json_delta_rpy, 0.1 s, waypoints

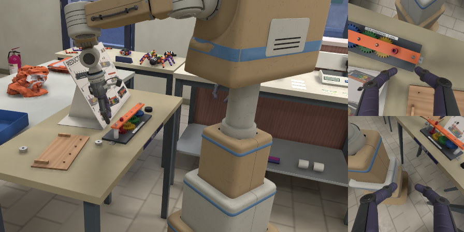R 225 -140 131, -4 64 -77, 100 6 -1, 38, tips 0 -27 146, 0 27 146. L 372 309 85, -14 -21 -97, -83 56 0, 38, tips 0 27 146, 0 -27 147. Base. Camera -659 856 594, 70 -59 -39, -62 -78 7

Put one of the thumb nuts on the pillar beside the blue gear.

{"right": {"position": {"x": -0.4, "y": -0.1, "z": 0.1}, "thumb": {"thumb_x": 0.0, "thumb_y": 0.0, "thumb_z": 0.4}, "index": {"index_x": 0.0, "index_y": 0.3, "index_z": 0.5}}, "left": {"position": {"x": -5.1, "y": 10.2, "z": -1.3}, "rotation": {"roll": -2.4, "pitch": 1.6, "yaw": 13.7}, "grip": 0.29, "thumb": {"thumb_x": 0.0, "thumb_y": 0.0, "thumb_z": 0.1}, "index": {"index_x": 0.0, "index_y": 0.1, "index_z": 0.1}}, "base": {"forward": 0.1, "left": -0.1, "turn_left": 0.0}}
